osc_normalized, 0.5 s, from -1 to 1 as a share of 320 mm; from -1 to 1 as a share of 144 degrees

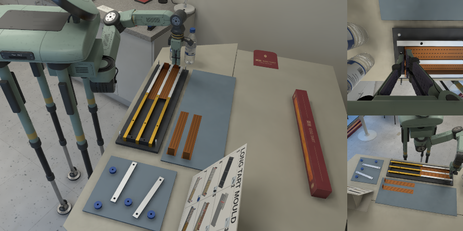R 586 223 84, 2 -1 -100, -26 -97 1, 2. Base. Camera 509 -1084 933, 5 72 -69, 100 -1 5

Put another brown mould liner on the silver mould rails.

[0.003, -0.001, -0.034, 0.002, 0.003, 0.000, 1.00, 0.000, 0.000, 0.000]
